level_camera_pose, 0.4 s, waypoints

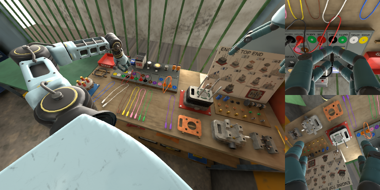R 355 172 272, 0 100 0, -74 0 68, 112, tips 19 -66 131, 19 66 131, -19 66 131, -19 -66 131. L -129 452 567, 9 95 29, -96 0 30, 0, tips 19 7 130, 19 -7 130, -19 -10 131, -19 9 131. Base. Head 43 54. Camera 1400, 0 81 59, 100 0 0
R589543318500600500426500568112t500500500i500500500m500500500r500500500 L468613392509595529404500530000t500500500i500500500m500500500r500500500 B500500500 E500500

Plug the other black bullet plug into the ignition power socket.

L466625392511594532404501530000t500498499i500503499m500505498r500495498
